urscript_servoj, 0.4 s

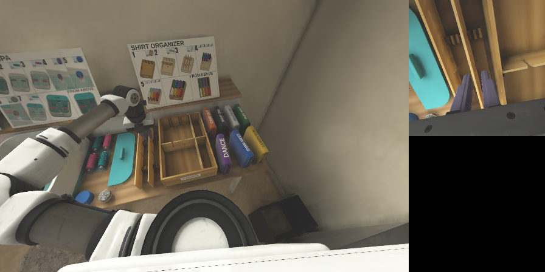R joints -83 98 93 107 83 85 146, 663 237 136, 0 0 -100, 17 -99 0, 16. Torso joints 638. Base. Camera 245 -5 643, 62 -4 -78, -7 -100 0
servoj([-1.4444, 1.7066, 1.6168, 1.8674, 1.4535, 1.4871, 2.5536])
rq_move(218)
set_torso([0.638])
set_base([0.000, 0.000, 0.0000])

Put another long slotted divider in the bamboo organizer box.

servoj([-1.4578, 1.7071, 1.6189, 1.8541, 1.4564, 1.4885, 2.5789])
